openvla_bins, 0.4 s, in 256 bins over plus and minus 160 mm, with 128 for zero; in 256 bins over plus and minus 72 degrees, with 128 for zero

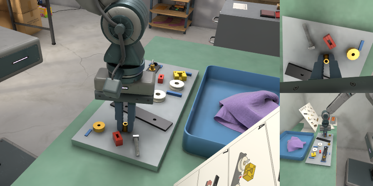R -31 66 561, -3 83 55, -99 -9 7, 11. Camera 394, 3 -84 -55

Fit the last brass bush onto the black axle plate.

130 106 127 128 128 128 0
